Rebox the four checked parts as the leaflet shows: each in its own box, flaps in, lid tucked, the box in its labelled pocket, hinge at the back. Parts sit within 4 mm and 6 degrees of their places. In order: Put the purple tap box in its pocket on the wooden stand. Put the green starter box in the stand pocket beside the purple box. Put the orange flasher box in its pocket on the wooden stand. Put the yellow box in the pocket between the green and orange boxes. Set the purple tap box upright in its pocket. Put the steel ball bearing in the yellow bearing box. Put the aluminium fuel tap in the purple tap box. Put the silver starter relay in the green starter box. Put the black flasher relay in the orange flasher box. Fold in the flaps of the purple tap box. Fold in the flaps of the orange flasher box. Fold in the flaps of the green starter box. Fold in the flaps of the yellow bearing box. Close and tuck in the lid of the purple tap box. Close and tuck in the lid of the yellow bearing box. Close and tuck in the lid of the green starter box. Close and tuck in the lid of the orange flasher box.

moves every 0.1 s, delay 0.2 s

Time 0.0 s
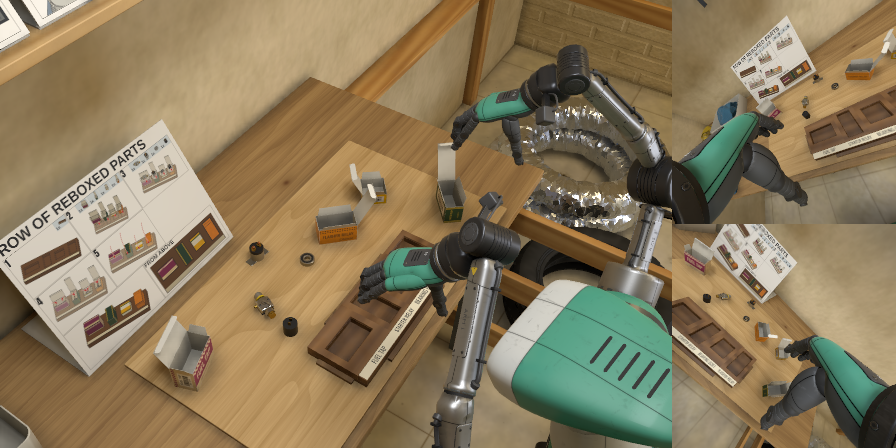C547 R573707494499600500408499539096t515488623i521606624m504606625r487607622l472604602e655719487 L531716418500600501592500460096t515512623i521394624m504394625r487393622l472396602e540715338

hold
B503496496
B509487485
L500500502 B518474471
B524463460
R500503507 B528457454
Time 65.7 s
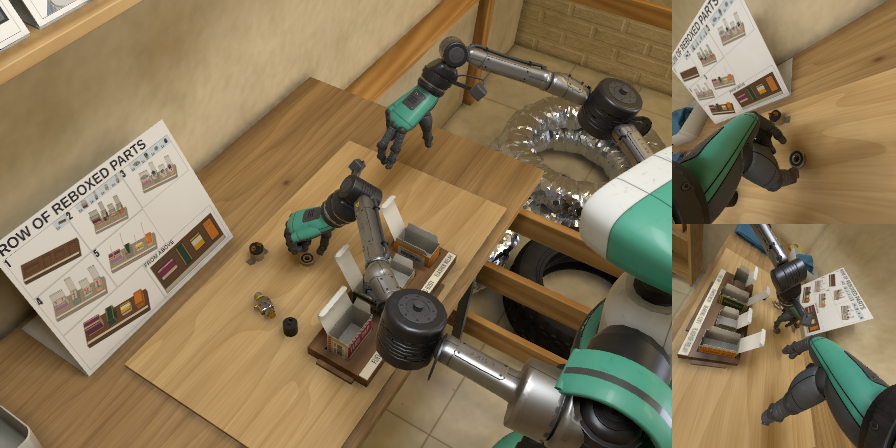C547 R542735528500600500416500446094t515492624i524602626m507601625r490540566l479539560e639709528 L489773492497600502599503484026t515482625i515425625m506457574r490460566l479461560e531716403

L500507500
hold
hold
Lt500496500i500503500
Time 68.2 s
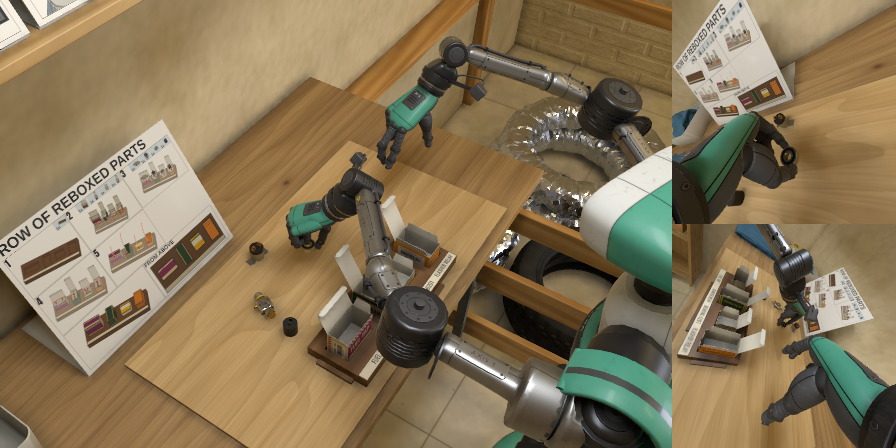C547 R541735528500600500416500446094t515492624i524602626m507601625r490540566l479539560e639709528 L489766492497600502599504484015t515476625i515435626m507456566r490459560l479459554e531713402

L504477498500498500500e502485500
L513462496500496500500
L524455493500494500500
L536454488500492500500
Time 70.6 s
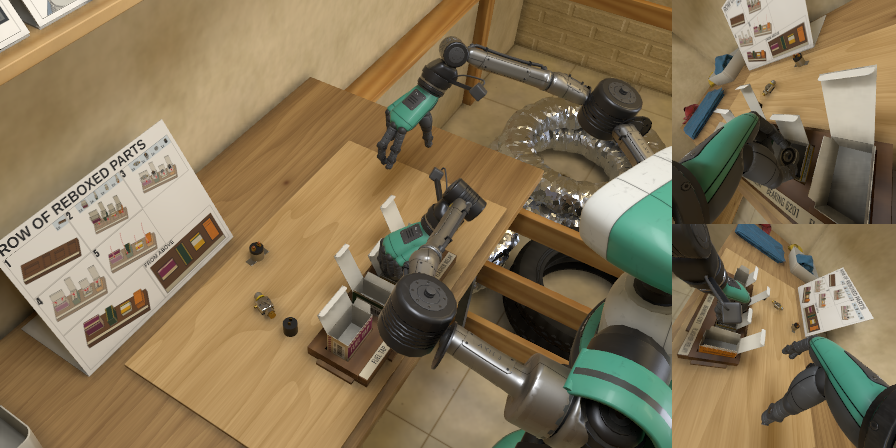C547 R542735528500600500416500446094t515492624i524602626m507601625r490540566l479539560e639709528 L535770476497600500598503520015t515476625i515435626m507456566r490459559l479459554e533705402

Lt500501500i500499500r500501500
Lt500501500i500499500r500501500
Lt500502500i500498500
Lt500502500i500498500
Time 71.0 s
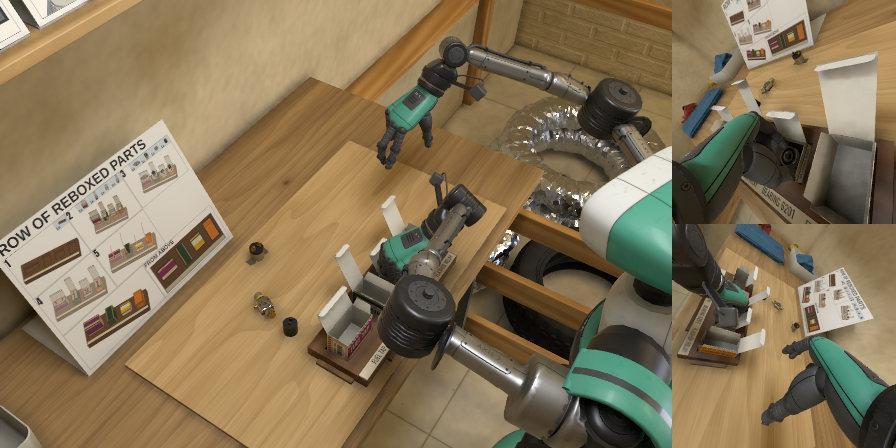C547 R542735528500600500416500446094t515492624i524602626m507601625r490540566l479539560e639709528 L535772476496600501598504520017t515477625i515434626m507456566r491459559l479459553e532706402

Lt500504500i500496500
Lt500505500i500495500
Lt500506500
L500500500t499506500i499495500
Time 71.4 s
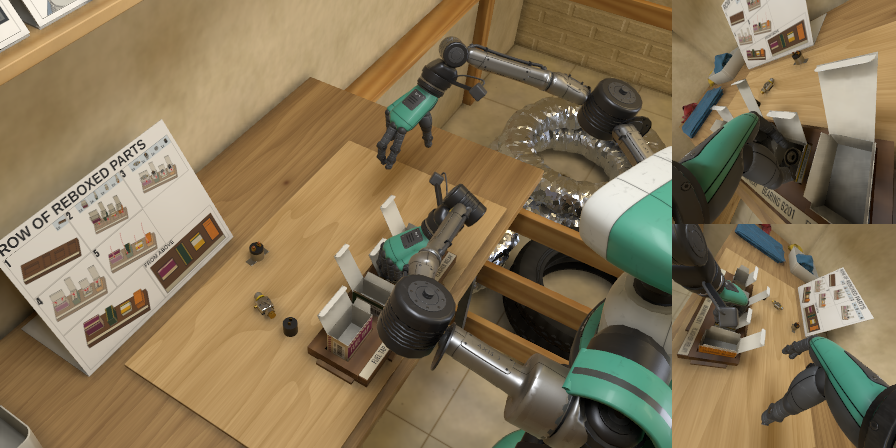C547 R542735528500600500416500446094t515492624i524602626m507601625r490540566l479539560e639709528 L535772476496600501598504520018t516478625i515433626m507456566r491460559l479459553e532706402

Lt499497500i499500500m500500508r500500507l500502506
Li500503499
L500498500t500493499i501506499m500500503r499500502l500501502
L500489500t501494499i501507499m500500497r499500497l500499498
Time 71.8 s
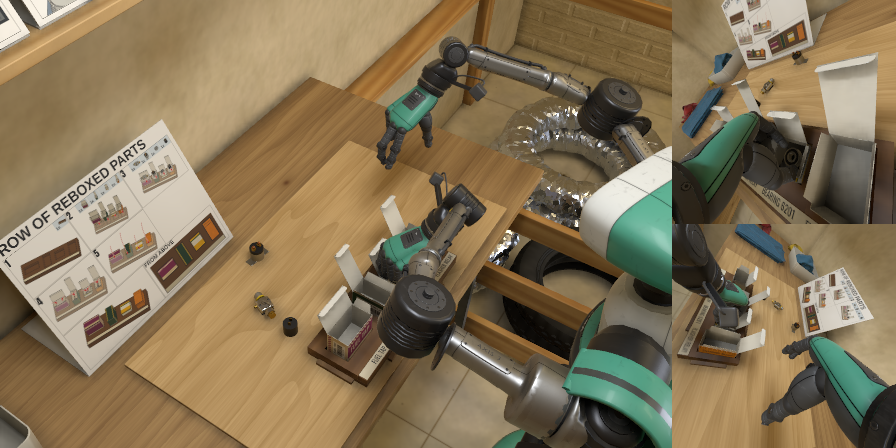C547 R542735528500600500416500446094t515492624i524602626m507601625r490540566l479539560e639709528 L535772476496600501598504520017t515476625i515433625m507457572r491460565l479461558e532706402

L500480500t500495499r500500497l501500497
L500477500t500500501i499496501m500500502r500500502l500500502e502488498
L501480500m500501503r500499503l500500502e502489498
L500488500m500500502r500500502l500500502e502493500
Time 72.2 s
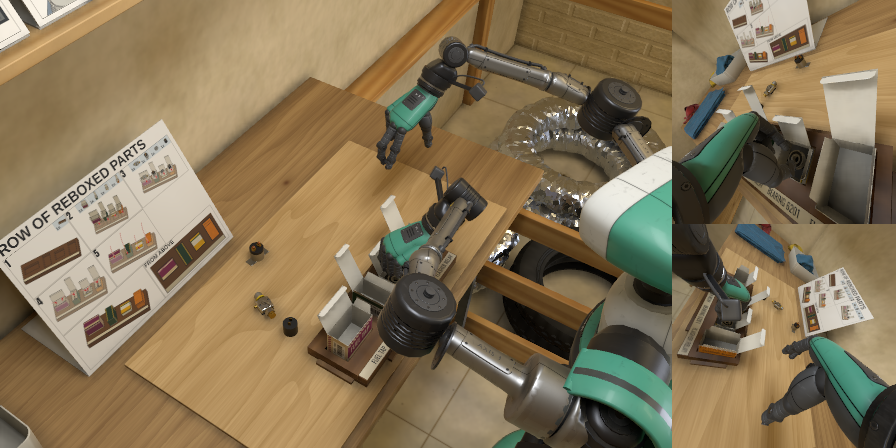C547 R542735528500600500416500446094t515492624i524602626m507601625r490540566l479539560e639709528 L535766476496600501598504520008t515471624i516438625m507457570r490460563l479461557e533704401

Lt500501500m499499502r500500502l501500501
hold
Lr500500501l500500501
hold
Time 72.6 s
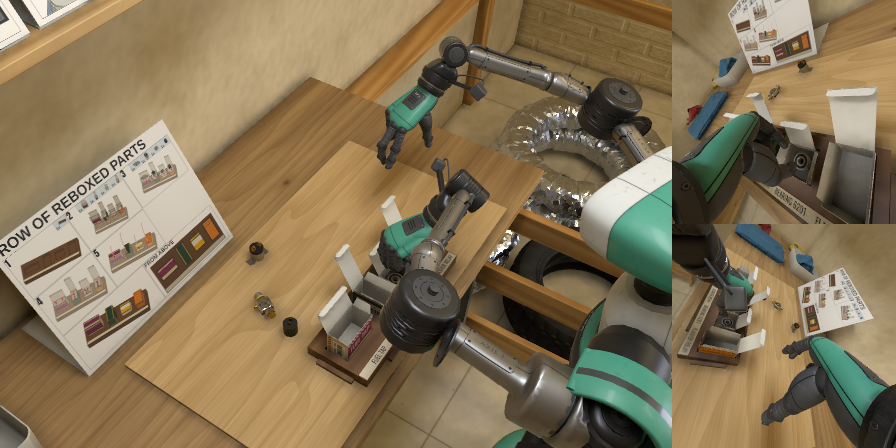C547 R542735528500600500416500446094t515492624i524602626m507601625r490540566l479539560e639709528 L535763476496600501598504520013t515473625i515434626m506456574r490460566l479461559e533702401

L501495500
L501486499
L500473499
L500461500e507476496
L500455500e511468496
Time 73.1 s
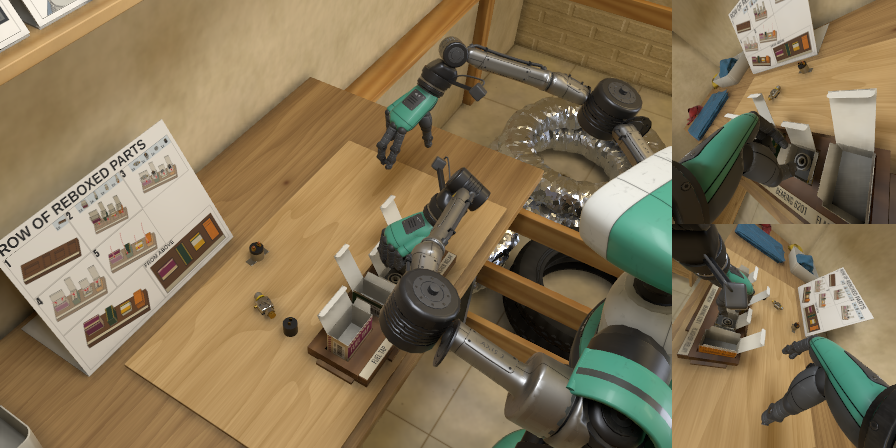C547 R542735528500600500416500446094t515492624i524602626m507601625r490540566l479539560e639709528 L535760476496600501598504520013t515473625i515434626m506456574r490460566l478461560e533700400

L501454500e512469496
L501465499e510477496
L500474500e510479496
L500486500
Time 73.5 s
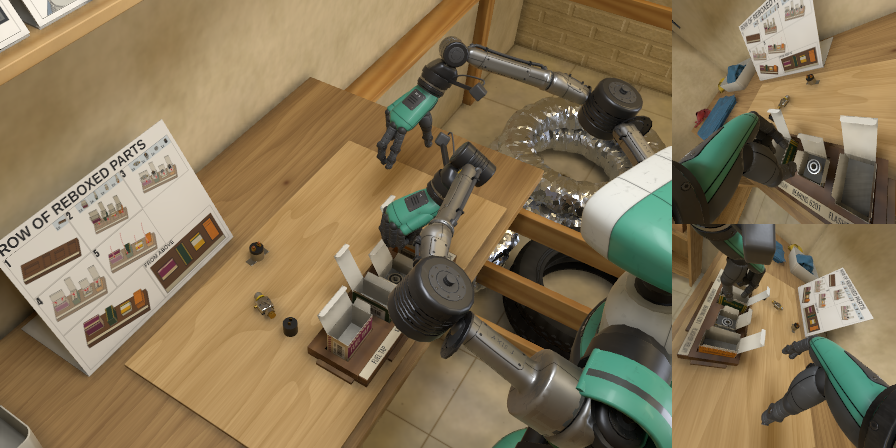C547 R542735528500600500416500446094t515492624i524602626m507601625r490540566l479539560e639709528 L535743476496600501598504520013t515473625i515434626m506456574r490460566l478461560e537688398

L500494500
hold
hold
hold
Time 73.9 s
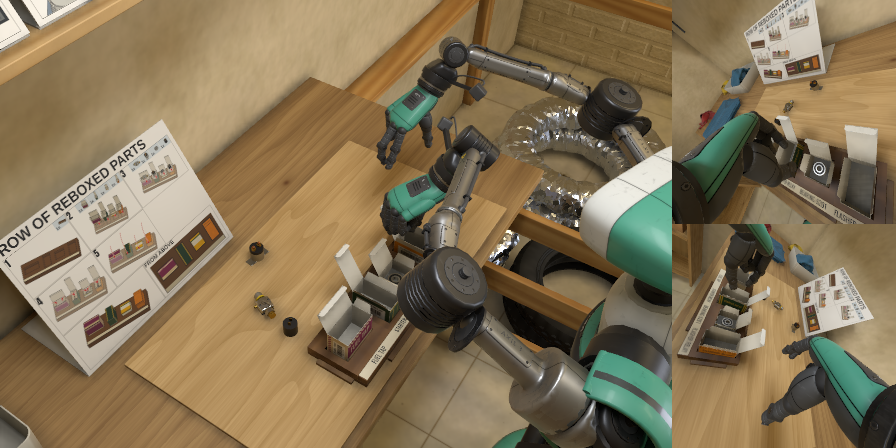C547 R542735528500600500416500446094t515492624i524602626m507601625r490540566l479539560e639709528 L535738476496600501598504520013t515473625i515434626m506456574r490460566l478461560e539685398

hold
B502501500
B507506500
B514512500
B522518500
B529523500
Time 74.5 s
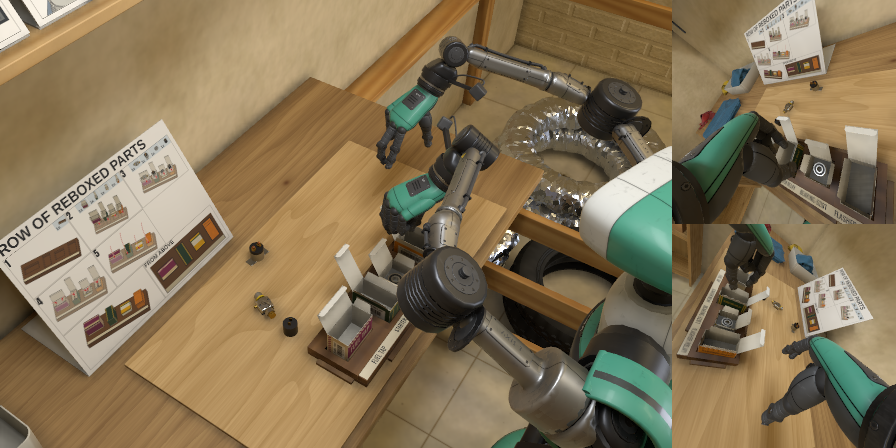C547 R540735528499600500416499446094t515492624i524602626m507601625r490540566l479539560e635709527 L534737476496600501598504520013t515473625i515434626m506456574r490460566l478461560e536685397

B533527499
B535529499
B535529500
B534528500
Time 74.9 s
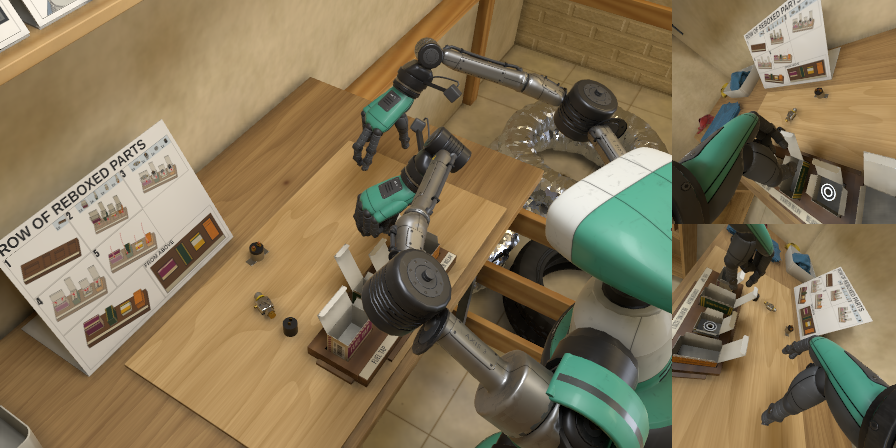C547 R525735527500600500416500446094t515492624i524602626m507601625r490540566l479539560e620709526 L518738474496600501598504520013t515473625i515434626m506456574r490460566l478461560e520685396

B530524500
B524520500
B517514500
B509508500
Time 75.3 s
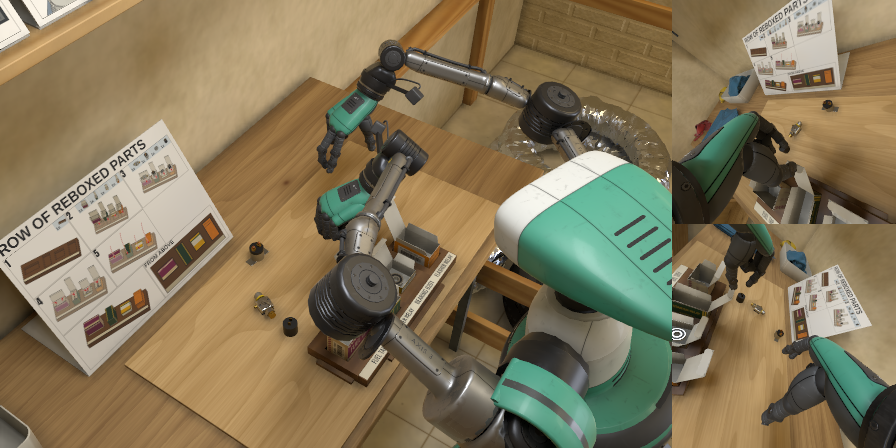C547 R508735525500600500416500446094t515492624i524602626m507601625r490540566l479539560e604709525 L501738473496600501598503520013t515473625i515434626m506456574r490460566l478461560e504685395

hold
hold
hold
hold
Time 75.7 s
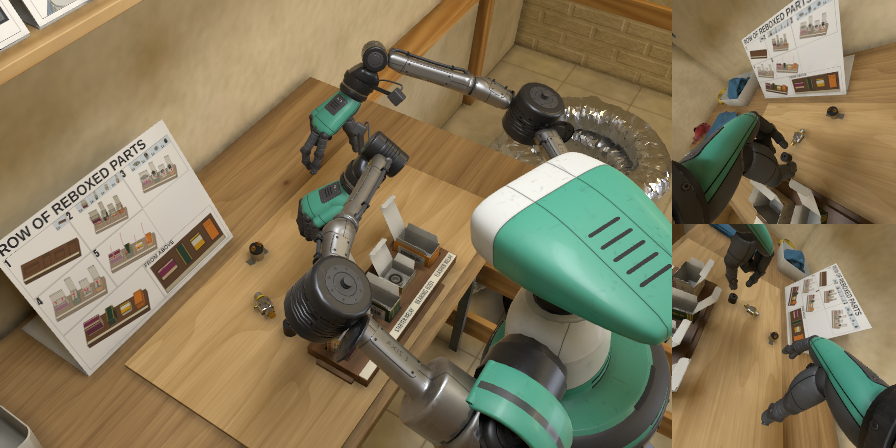C547 R504735524500600500416500446094t515492624i524602626m507601625r490540566l479539560e601709524 L497738472496600501598503520013t515473625i515434626m506456574r490460566l478461560e501685394

hold
hold
hold
hold
